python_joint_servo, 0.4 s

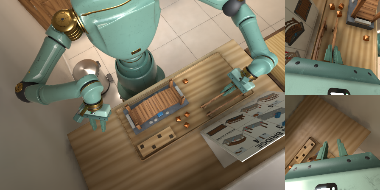R joints 84 59 -66 126 106 -136 -36, 498 -319 205, 45 -33 -83, -60 -80 -1, 30. L joints 78 46 -74 62 -89 88 -107, 594 271 77, 4 -64 -77, -100 -5 -1, 6. Torso joints 292. Base. Camera 715 -136 923, -34 6 -94, 45 89 -11
right.servo_j([1.463, 1.023, -1.158, 2.191, 1.847, -2.377, -0.630])
right.gripper.move(0.030)
left.servo_j([1.370, 0.806, -1.298, 1.079, -1.551, 1.531, -1.860])
left.gripper.move(0.006)
torso.move(0.292)
base.move(0.000, 0.000, 0.000)

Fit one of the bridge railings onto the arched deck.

left.servo_j([1.506, 0.791, -1.317, 1.164, -1.594, 1.648, -1.700])
left.gripper.move(0.000)
